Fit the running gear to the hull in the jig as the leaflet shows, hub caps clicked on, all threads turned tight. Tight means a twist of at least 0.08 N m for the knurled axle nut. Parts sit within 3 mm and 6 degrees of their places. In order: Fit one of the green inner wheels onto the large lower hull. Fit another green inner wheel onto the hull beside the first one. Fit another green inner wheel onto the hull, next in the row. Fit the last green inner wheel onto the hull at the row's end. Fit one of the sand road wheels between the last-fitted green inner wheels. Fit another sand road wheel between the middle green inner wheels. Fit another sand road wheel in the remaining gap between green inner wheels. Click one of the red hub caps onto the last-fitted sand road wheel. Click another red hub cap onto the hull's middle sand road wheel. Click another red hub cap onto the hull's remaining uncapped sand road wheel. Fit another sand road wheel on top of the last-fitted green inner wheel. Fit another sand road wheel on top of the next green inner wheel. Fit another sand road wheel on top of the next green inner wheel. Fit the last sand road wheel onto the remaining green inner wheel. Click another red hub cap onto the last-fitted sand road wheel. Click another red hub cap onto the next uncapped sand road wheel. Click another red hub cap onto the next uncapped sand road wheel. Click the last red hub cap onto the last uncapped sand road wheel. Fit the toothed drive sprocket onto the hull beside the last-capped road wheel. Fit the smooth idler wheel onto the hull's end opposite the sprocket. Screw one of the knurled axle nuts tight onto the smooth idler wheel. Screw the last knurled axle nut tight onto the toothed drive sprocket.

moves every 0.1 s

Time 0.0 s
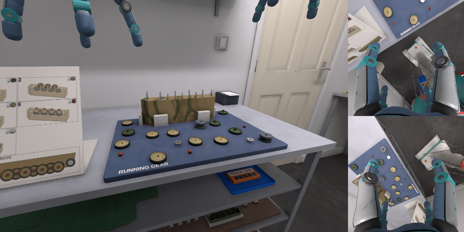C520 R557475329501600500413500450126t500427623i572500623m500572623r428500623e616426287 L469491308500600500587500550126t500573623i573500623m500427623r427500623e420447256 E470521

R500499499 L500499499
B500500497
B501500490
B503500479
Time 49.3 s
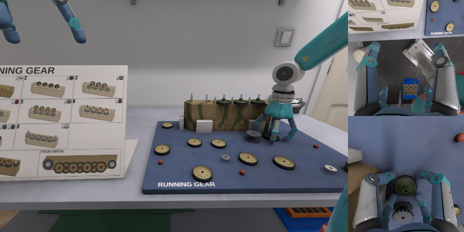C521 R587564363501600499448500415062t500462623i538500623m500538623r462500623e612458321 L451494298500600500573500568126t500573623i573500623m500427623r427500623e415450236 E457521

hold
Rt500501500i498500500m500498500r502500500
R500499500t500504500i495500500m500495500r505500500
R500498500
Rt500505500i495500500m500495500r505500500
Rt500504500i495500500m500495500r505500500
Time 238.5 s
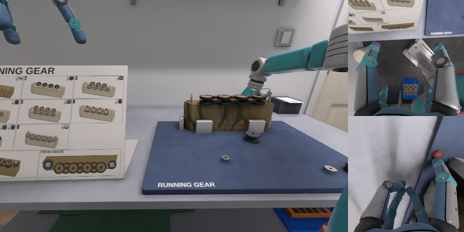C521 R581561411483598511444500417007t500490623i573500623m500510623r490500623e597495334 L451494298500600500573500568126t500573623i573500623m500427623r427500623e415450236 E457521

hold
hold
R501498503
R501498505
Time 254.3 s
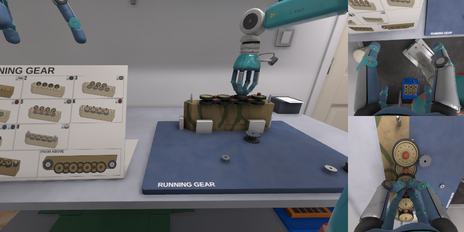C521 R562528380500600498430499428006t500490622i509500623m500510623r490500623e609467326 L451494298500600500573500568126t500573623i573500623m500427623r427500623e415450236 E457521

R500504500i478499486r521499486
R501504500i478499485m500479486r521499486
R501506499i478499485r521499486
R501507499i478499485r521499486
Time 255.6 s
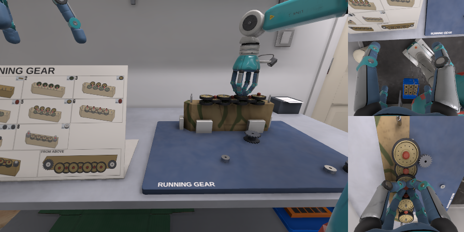C521 R561529380499600498430499428006t500490622i509500623m500510623r490500622e609468326 L451494298500600500573500568126t500573623i573500623m500427623r427500623e415450236 E457521

R501500499t500510494i484500491m500484491r515500491
R501499499t500503499i495500498m500495498r505500498
Rt500499500i501500500m500501500r499500500
R500498500t500498500i502500500m500502500r498500500
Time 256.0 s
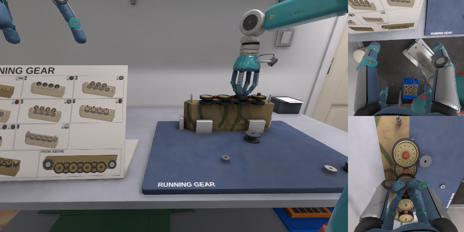C521 R562529380500600499430499428009t500489623i511500623m500512623r488500623e609467326 L451494298500600500573500568126t500573623i573500623m500427623r427500623e415450236 E457521

R500495500t500497499i503500499m500503499r497500499
R501492499t500496499i505500499m500504499r496500499
R501489499t500495500i505500500m500505500r495500500
R500489499r496500501
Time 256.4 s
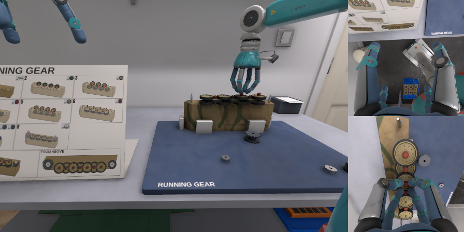C521 R562526379500600498430499428018t500484622i516500623m500516623r484500622e609466326 L451494297500600500573500568126t500573623i573500623m500427623r427500623e415450236 E457521

R500492500t500498501
hold
hold
Rt500506500i504500499m500496500r504500500
Ri505500500
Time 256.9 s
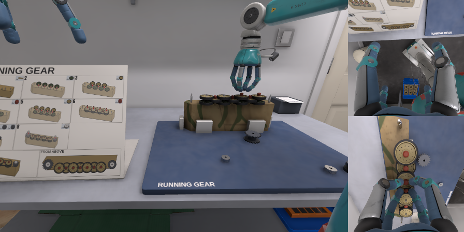C521 R562525380500600498430499428017t500486623i518500622m500516623r484500623e609465325 L451494298500600500573500568126t500573623i573500623m500427623r427500623e415450236 E457521

Rt500506500i509500503m500496500r504500500
Ri509500503m500496500r504500500
Ri509500502m500496500r504500500
Ri510500502
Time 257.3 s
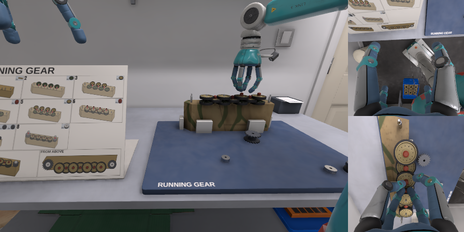C521 R562525380500600498430499428008t500490623i528500625m500511623r489500623e609465325 L451494298500600500573500568126t500573623i573500623m500427623r427500623e415450236 E457521

Ri510500502
Ri510500501
Ri510500501
Ri510500500
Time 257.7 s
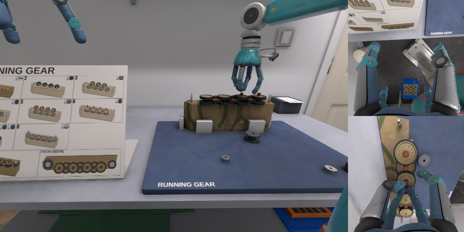C521 R562525380500600498430499428007t500490623i541500627m500510623r490500623e609465325 L451494298500600500573500568126t500573623i573500623m500427623r427500623e415450236 E457521

Ri510500500
Ri510500500
R499498500i510500499
R491497501500496500500i510500499
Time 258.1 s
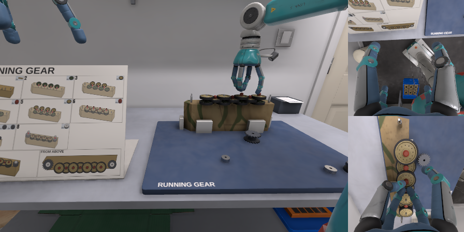C521 R561525380500600498431499428007t500490623i552500627m500510623r490500623e609466326 L451494297500600500573500568126t500573623i573500623m500427623r427500623e415450236 E457521

R482496503500492501500i508500498
R472496506500489501500i508500498
R465495508500487501500i507500498
R461496508500486502500i508500498
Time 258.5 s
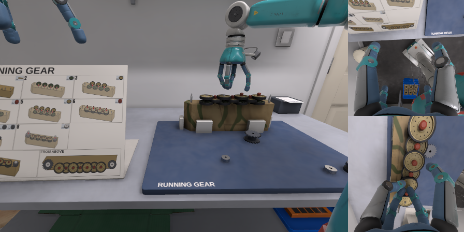C521 R548523383498600498445497417007t500490623i561500625m500510623r490500623e602476332 L451494298500600500573500568126t500573623i573500623m500427623r427500623e415450236 E457521

R461497507501485502500
R461499507501485502500
R462500508501486502500
R462501508501486501500
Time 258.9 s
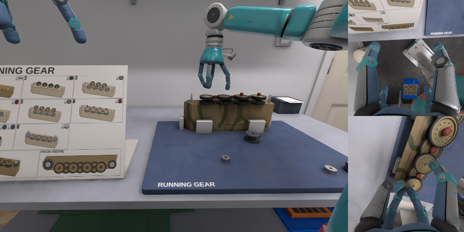C521 R532523386496600498462497408007t500490623i566500624m500510623r490500623e588484340 L451494298500600500573500568126t500573623i573500623m500427623r427500623e415450236 E457521

R461501508501486501500
R461501508501486502500
R462501508501485502500
R462501507501485502500
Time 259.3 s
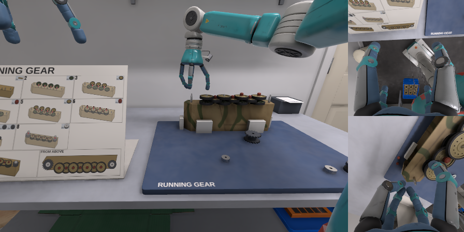C521 R513524390494600497486497401007t500490623i566500624m500510623r490500623e572487345 L451494298500600500573500568126t500573623i573500623m500427623r427500623e415450236 E457521

R463503507502486502500
R464508508502486502500
R467513507502486502500
R476523504502486502500
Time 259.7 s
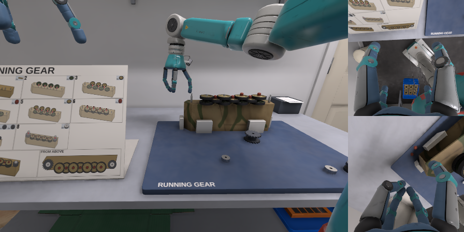C520 R501526395492600498504498400007t500490623i566500624m500510623r490500623e558486347 L451492300500600500574500567126t500573623i573500623m500427623r427500623e414448239 E457521

R485532503502487502500
R494537501501492501500
R499537500
R501537499
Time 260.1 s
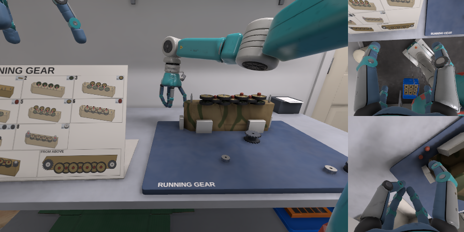C520 R497544396491600498517499401007t500490623i566500624m500510623r490500623e553493346 L451492300500600500574500567126t500573623i573500623m500427623r427500623e414448239 E457521

R501535499
R501527499500499500500
R501517499
R501509499
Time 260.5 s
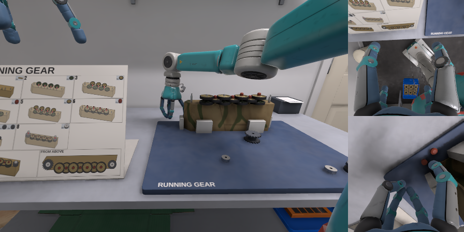C520 R497555396491600498518499402007t500490623i566500624m500510623r490500623e552498345 L451492300500600500574500567126t500573623i573500623m500427623r427500623e414448239 E457521

R501504499
R500501500
hold
hold
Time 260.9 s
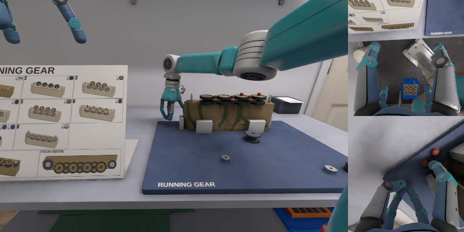C520 R497557396491600498517499402007t500490623i566500624m500510623r490500623e551499344 L451492300500600500574500567126t500573623i573500623m500427623r427500623e414448239 E457521

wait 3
R501497500
hold
R501498499
hold
hold
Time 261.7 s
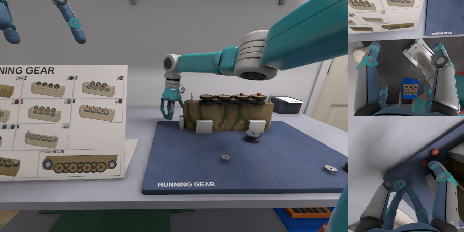C521 R495558394491600498519499402007t500490623i566500624m500510623r490500623e550500343 L451494298500600500573500568126t500573623i573500623m500427623r427500623e415450236 E457521

hold
R503500499
R505501499
R506501499
R504501499
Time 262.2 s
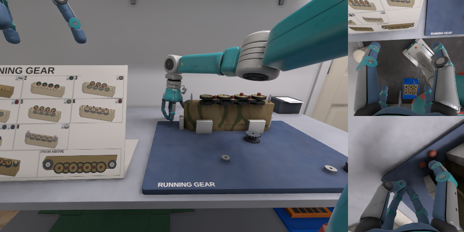C520 R498557396491600498517500402007t500490623i566500624m500510623r490500623e553499344 L451492300500600500574500567126t500573623i573500623m500427623r427500623e414448239 E457521

R502502499
R501503499
R501504499
R501503499
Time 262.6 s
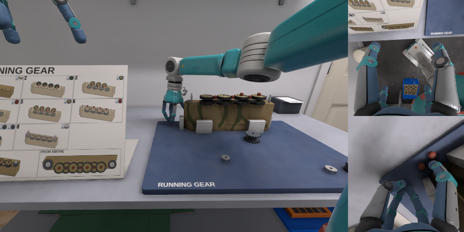C520 R499559396491600498517499402007t500490623i566500624m500510623r490500623e554500344 L451492300500600500574500567126t500573623i573500623m500427623r427500623e414448239 E457521

R500503500
R500503500501500501500
R500503499
R501503499
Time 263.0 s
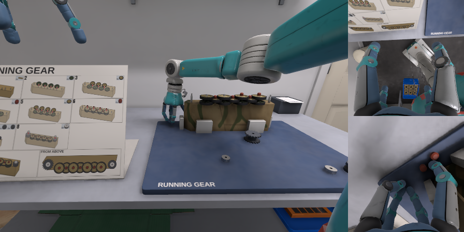C520 R499561396490599499517500402007t500490623i566500624m500510623r490500623e554501344 L451492300500600500574500567126t500573623i573500623m500427623r427500623e414448239 E457521

R501498499
Ri500500499
hold
hold
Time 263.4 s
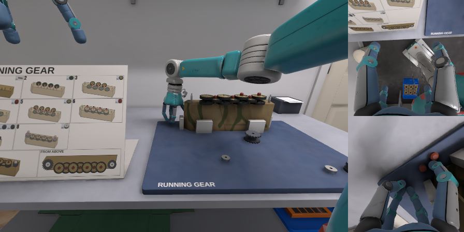C520 R499561396490600499517500402007t500490623i566500623m500510623r490500623e554501344 L451492300500600500574500567126t500573623i573500623m500427623r427500623e414448239 E457521

hold
Ri500500501
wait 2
R501497499
hold
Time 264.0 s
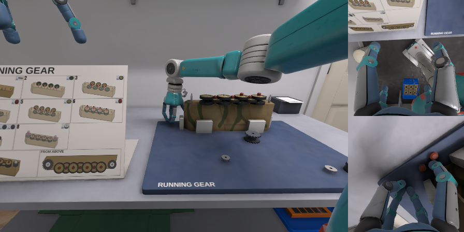C521 R497562394490599498519500402007t500490623i566500624m500510623r490500623e553502343 L451494298500600500573500568126t500573623i573500623m500427623r427500623e415450236 E457521

hold
R500498500
hold
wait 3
R499498500
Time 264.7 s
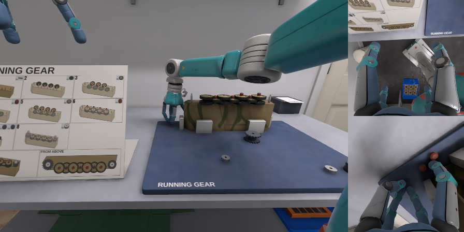C520 R499560396490599499517500402007t500490623i566500624m500510623r490500623e554500344 L451492300500600500574500567126t500573623i573500623m500427623r427500623e414448239 E457521

R497498500
R496499501
R495499502
R494498502
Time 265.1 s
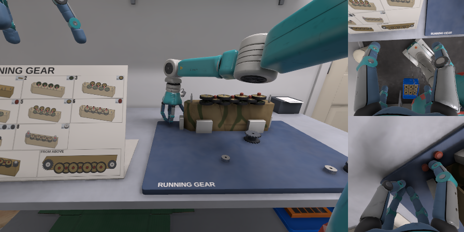C521 R495562394490599498519500402007t500490623i566500624m500510623r490500623e550502343 L451494298500600500573500568126t500573623i573500623m500427623r427500623e415450236 E457521

R495498502
R499498500
R503498498
hold
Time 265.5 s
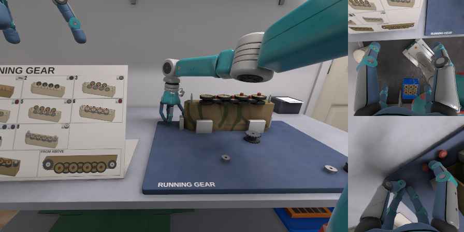C520 R496560397490600499517500402007t500490623i566500624m500510623r490500623e550500344 L451492300500600500574500567126t500573623i573500623m500427623r427500623e414448239 E457521

R502499499
hold
hold
R502498500
R502498501
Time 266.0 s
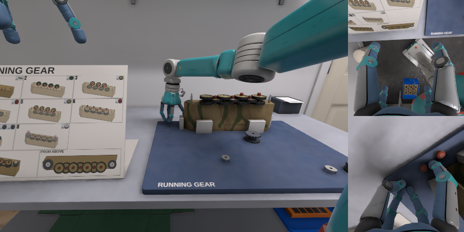C520 R497560397490599499517500402007t500490623i566500624m500510623r490500623e550500344 L451492300500600500574500567126t500573623i573500623m500427623r427500623e414448239 E457521

R500498500
R497498500
R495498500
R493498500
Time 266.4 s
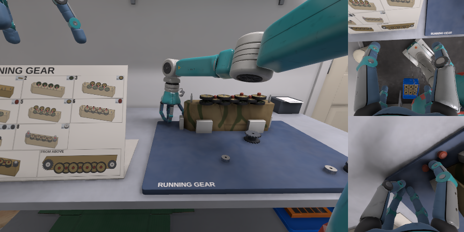C520 R495560397490599498518500402007t500490623i566500624m500510623r490500623e548499344 L451492300500600500574500567126t500573623i573500623m500427623r427500623e414448239 E457521

R493499501
R494499500
R498498500
R503498499
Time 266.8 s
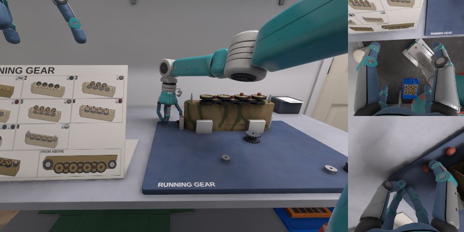C520 R493560398490599498518500402007t500490623i566500624m500510623r490500623e545499343 L451492300500600500574500567126t500573623i573500623m500427623r427500623e414448239 E457521

R504498499
hold
hold
R501499499
R501499498
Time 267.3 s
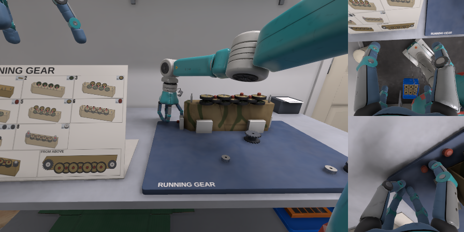C520 R494560397490599498518500402007t500490623i566500624m500510623r490500623e546499344 L451492300500600500574500567126t500573623i573500623m500427623r427500623e414448239 E457521

R500498498
R498498499
R494499500
R493499500
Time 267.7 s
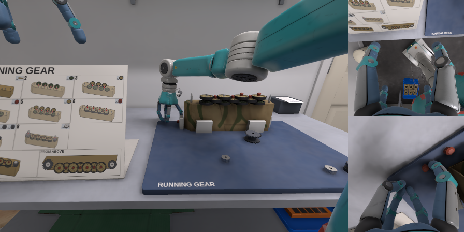C521 R491562395490599498519500402007t500490623i566500624m500510623r490500623e544501342 L451494298500600500573500568126t500573623i573500623m500427623r427500623e415450236 E457521

R497498500
R503498499
hold
hold
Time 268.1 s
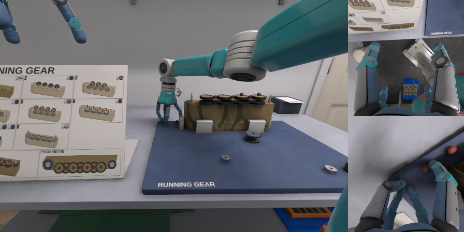C520 R492560397490599499518500402007t500490623i566500624m500510623r490500623e545499343 L451492300500600500574500567126t500573623i573500623m500427623r427500623e414448239 E457521

hold
R502499501
hold
R500498501
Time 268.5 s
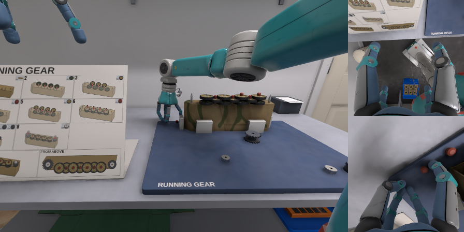C520 R493560398490599498517500402007t500490623i566500624m500510623r490500623e545499343 L451492300500600500574500567126t500573623i573500623m500427623r427500623e414448239 E457521

R498498500
R496498499
R495499499
R494499500
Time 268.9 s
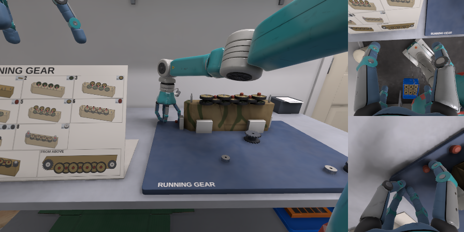C520 R491560398490599498518500402007t500490623i566500624m500510623r490500623e542498343 L451492300500600500574500567126t500573623i573500623m500427623r427500623e414448239 E457521

R495498500
R499496499
R502493499
R503487499
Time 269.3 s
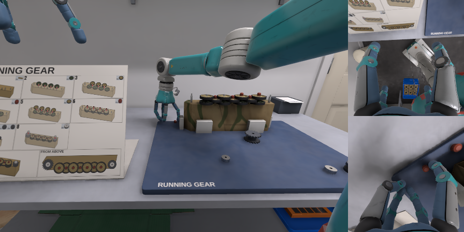C520 R490559398490599498518500402007t500490623i566500624m500510623r490500623e541498343 L451492300500600500574500567126t500573623i573500623m500427623r427500623e414448239 E457521

R502483499
R501487499
hold
R501498500
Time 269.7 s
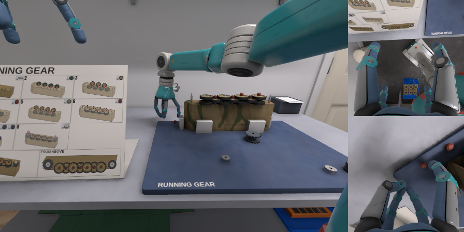C521 R488557396490599498519500402007t500490623i566500624m500510623r490500623e542498342 L451494298500600500573500568126t500573623i573500623m500427623r427500623e415450236 E457521

hold
Rt500495499i497500500m500504500r496500500
Ri490500502
Rt500494500i490500502m500504500r496500500
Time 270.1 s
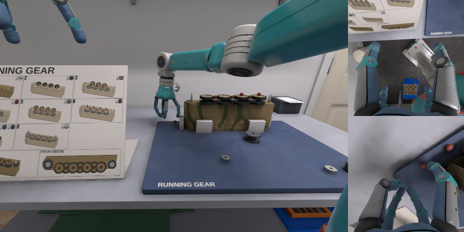C521 R488557396490599498519500402012t500487622i563500624m500512623r488500623e542498342 L451494298500600500573500568126t500573623i573500623m500427623r427500623e415450236 E457521

Rt500494501i490500502m500504500r496500500
Rt500495501i490500501m500504500r496500500
Ri490500501m500505500r496500500
Ri490500500m500505500r495500500
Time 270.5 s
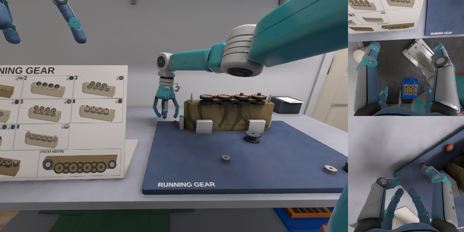C520 R490555398490599498517500402023t500480623i550500626m500517623r484500623e543496344 L451492300500600500574500567126t500573623i573500623m500427623r427500623e414448239 E457521

Ri490500500m500503500
Ri490500500
Ri490500499
Ri490500499
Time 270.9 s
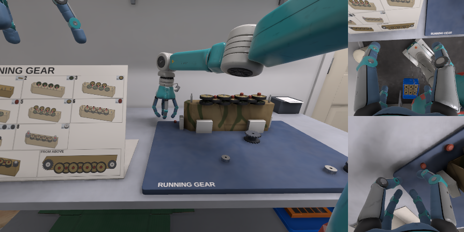C520 R490555398490599498518500402026t500480623i537500626m500520623r480500623e543496344 L451492300500600500574500567126t500573623i573500623m500427623r427500623e414448239 E457521

Ri490500498
Ri492500499
R502498499500501499500t500501500i491500498r501500500
R507499500500505498500i492500499
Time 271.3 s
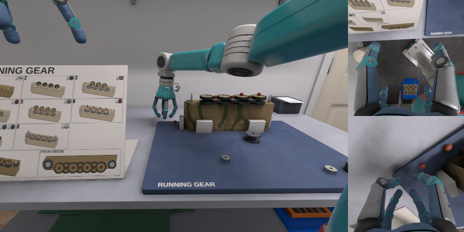C520 R491555398491600499516500401026t500480623i527500624m500520623r480500623e543496344 L451492300500600500574500567126t500573623i573500623m500427623r427500623e414448239 E457521

R514500502500509496500i492500499
R522501504499514495500i494500499
R524501504500516494500i496500500
R520502503500512495500i498500500
